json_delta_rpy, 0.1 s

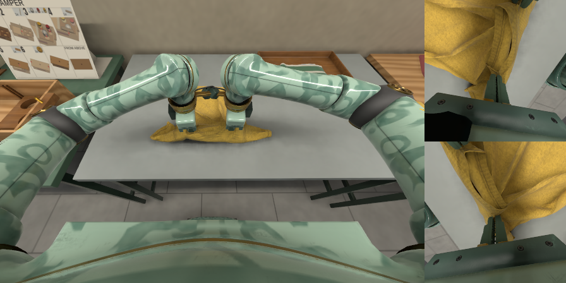R 455 -66 875, 9 -1 -100, 99 -7 9, 4. L 446 72 878, 8 -1 -100, -99 -11 -8, 1. Base. Head 0 60. Camera 168 0 1272, 50 0 -87, 0 -100 0

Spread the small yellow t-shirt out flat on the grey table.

{"right": {"grip": 0.02}, "left": {"position": {"x": -0.9, "y": 0.6, "z": 0.0}}}
